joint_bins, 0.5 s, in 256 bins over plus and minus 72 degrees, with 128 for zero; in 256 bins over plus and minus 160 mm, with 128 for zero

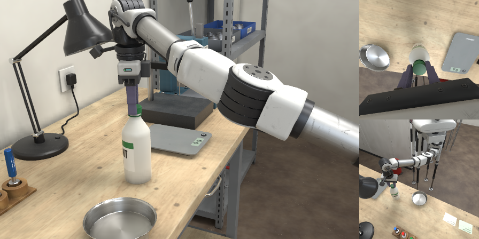R joints 36 108 85 37 83 107 126, 614 -552 1103, -1 -1 -100, -37 -93 1, 32. Torso joints 620. Camera 824 291 1410, -34 -86 -37, -93 37 0

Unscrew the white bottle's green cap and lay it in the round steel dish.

128 129 131 128 126 127 36 0 128
